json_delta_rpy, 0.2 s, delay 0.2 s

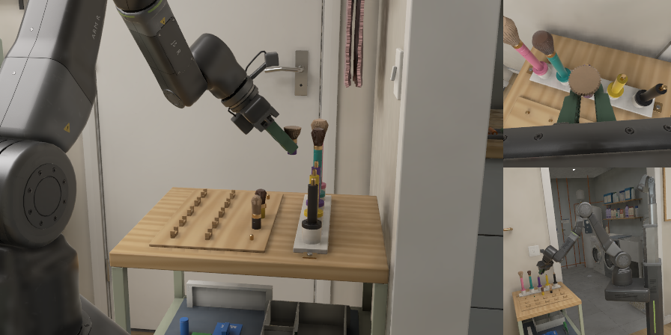R 633 143 162, 61 -31 -73, -45 -89 0, 17. Base. Camera -149 -686 416, 62 74 -25, 77 -64 0

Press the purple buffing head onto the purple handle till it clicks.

{"arm": {"position": {"x": 16.9, "y": -9.2, "z": -8.2}, "grip": 0.00}}
